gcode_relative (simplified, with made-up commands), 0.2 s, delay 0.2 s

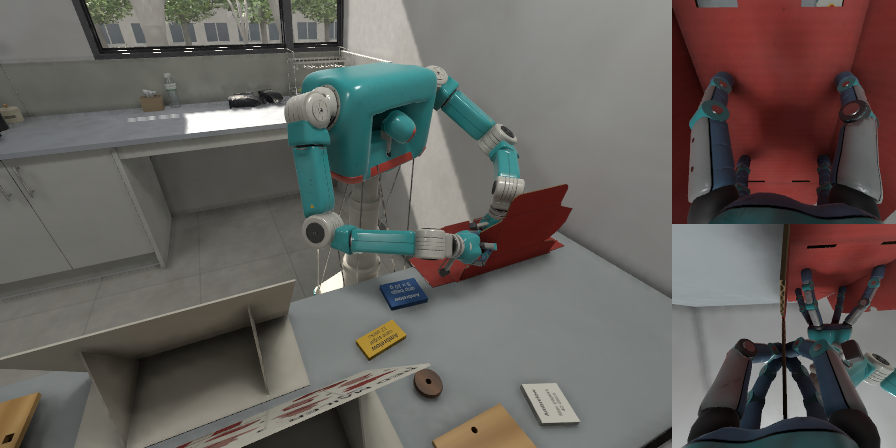R 495 -52 111, 35 87 -34, -54 48 69, 3, tips 0 -8 120, 8 0 119, 0 8 119, -8 0 120. L 456 86 13, 0 1 -100, -92 -39 -1, 126, tips 0 73 123, 73 0 123, 0 -72 123, -72 0 124. Base. Camera 687 -786 630, -61 56 -57, 68 74 0

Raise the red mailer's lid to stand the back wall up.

T1 G91 G1 X-3.2 Y0.4 Z-0.8 A-0.8 B-1.5 C0.4 S0.0
T2 G91 G1 X-12.0 Y4.4 Z42.6 A0.1 B-0.1 C5.1 S126.1
T2 M100 (thumb) 0.0 2.9 -1.1
T2 M100 (index) 2.8 0.0 -1.8
T2 M100 (middle) 0.0 -3.2 -1.5
T2 M100 (ring) -4.7 0.0 -2.2
